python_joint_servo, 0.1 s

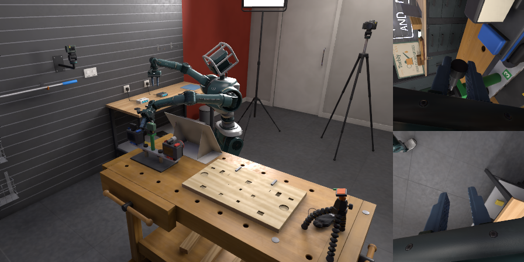R joints 124 57 -108 69 -77 107 -58, 491 -443 338, 0 0 -100, 94 -35 0, 30. L joints 102 9 -122 59 -124 90 10, 678 236 226, 47 74 -48, -40 -30 -87, 22. Torso joints 480. Base. Camera 795 2021 969, -24 -88 -40, -96 27 -1
right.servo_j([2.172, 0.992, -1.891, 1.201, -1.341, 1.867, -1.020])
right.gripper.move(0.030)
left.servo_j([1.781, 0.163, -2.122, 1.035, -2.158, 1.565, 0.178])
left.gripper.move(0.022)
torso.move(0.480)
base.move(0.000, 0.000, 0.000)

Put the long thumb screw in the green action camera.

right.servo_j([2.171, 0.992, -1.892, 1.199, -1.341, 1.867, -1.022])
left.servo_j([1.792, 0.201, -2.128, 1.084, -2.165, 1.564, 0.194])
left.gripper.move(0.000)
